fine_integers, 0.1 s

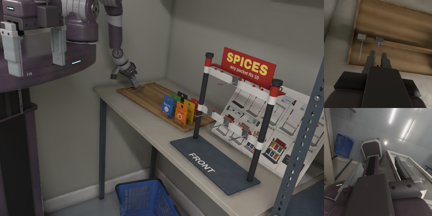R 297 -185 419, 1 1 -100, 0 -100 -1, 94. L -6 664 72, 20 51 -84, 94 -35 1, 22. Base. Camera 767 -573 601, -40 82 -41, 88 47 10
29685,-18537,41881,-31355,10,-98,9400,-632,66380,7250,-22534,-15616,-6810,2229,0,0,0

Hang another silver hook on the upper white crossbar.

29692,-18542,41877,-31357,9,-101,9400,-275,67324,5796,-22537,-15595,-6767,2229,-15,-4,0
